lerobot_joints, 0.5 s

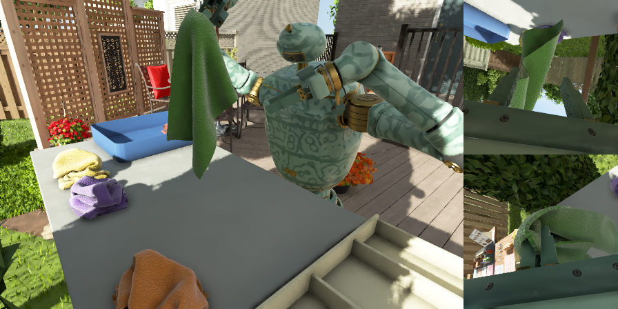R joints 146 20 -74 86 -122 88 64, 594 5 1259, 75 43 -50, 5 -79 -62, 3. L joints 96 69 -37 133 117 -77 43, 490 180 1090, 60 -64 -48, 74 68 1, 60. Torso joints 152. Base. Camera 975 620 1232, -58 -72 -39, -78 62 1
{"right_j1.pos": 145.6, "right_j2.pos": 20.5, "right_j3.pos": -74.4, "right_j4.pos": 85.7, "right_j5.pos": -122.2, "right_j6.pos": 88.3, "right_j7.pos": 63.9, "right_grip.pos": 3, "left_j1.pos": 96.4, "left_j2.pos": 69.1, "left_j3.pos": -36.6, "left_j4.pos": 133.2, "left_j5.pos": 117.4, "left_j6.pos": -76.7, "left_j7.pos": 42.6, "left_grip.pos": 55, "t1.pos": 151.6, "forward.pos": 0.0, "left.pos": 0.0, "turn_left.pos": 0.0}

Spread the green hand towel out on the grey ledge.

{"right_j1.pos": 141.5, "right_j2.pos": 21.3, "right_j3.pos": -69.0, "right_j4.pos": 83.3, "right_j5.pos": -118.5, "right_j6.pos": 89.4, "right_j7.pos": 75.1, "right_grip.pos": 0, "left_j1.pos": 96.4, "left_j2.pos": 69.0, "left_j3.pos": -36.6, "left_j4.pos": 133.2, "left_j5.pos": 117.4, "left_j6.pos": -76.8, "left_j7.pos": 42.7, "left_grip.pos": 55, "t1.pos": 151.6, "forward.pos": 0.0, "left.pos": -0.1, "turn_left.pos": 0.0}
